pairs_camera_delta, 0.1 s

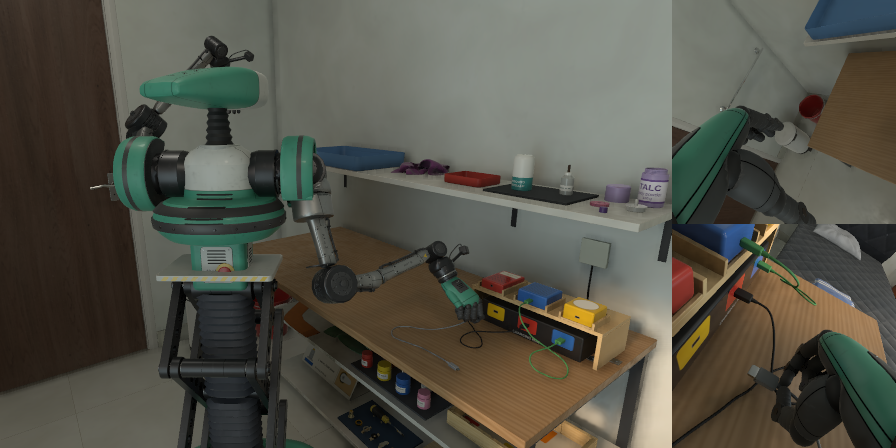R 381 279 1241, 17 92 35, 52 22 -82, 0, tips 17 38 106, 19 52 108, 6 45 63, -10 43 56, -22 42 51. L -364 -401 1538, 1 97 26, -2 26 -97, 96, tips 15 12 123, 21 -106 124, 4 -106 125, -13 -107 122, -28 -104 102. Base. Camera 636, -1 -97 -26

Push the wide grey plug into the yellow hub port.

R: position x=+8 y=+7 z=-4 rotation rx=+0.0 ry=+0.5 rz=+0.1 thumb thumb_x=+1 thumb_y=+6 thumb_z=-3 index index_x=+1 index_y=-5 index_z=-3 middle middle_x=+0 middle_y=-1 middle_z=+1 ring ring_x=+0 ring_y=+0 ring_z=+1 little little_x=+1 little_y=+0 little_z=+0 | L: position x=+0 y=+0 z=+1 | base forward=+0 left=+0 turn_left=+0.0
